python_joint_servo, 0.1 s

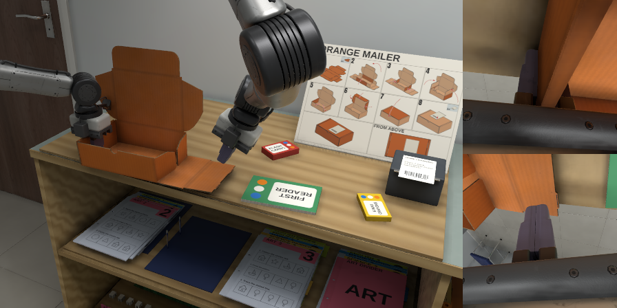R joints -41 42 -14 116 46 -54 17, 122 -280 903, 0 39 -92, 1 -92 -39, 0. L joints -28 15 -37 104 -5 -71 41, 115 107 831, 0 -4 -100, 1 -100 4, 9. Torso joints 606. Base. Camera -733 -674 1404, 81 36 -47, 41 -91 2
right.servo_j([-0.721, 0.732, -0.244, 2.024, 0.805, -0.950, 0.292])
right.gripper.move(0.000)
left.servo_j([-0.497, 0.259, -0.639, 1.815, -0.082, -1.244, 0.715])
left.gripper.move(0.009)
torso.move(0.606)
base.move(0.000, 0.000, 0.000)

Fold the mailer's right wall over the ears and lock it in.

right.servo_j([-0.715, 0.757, -0.245, 1.957, 0.895, -0.892, 0.216])
right.gripper.move(0.004)
left.servo_j([-0.503, 0.277, -0.632, 1.813, -0.038, -1.200, 0.702])
left.gripper.move(0.000)
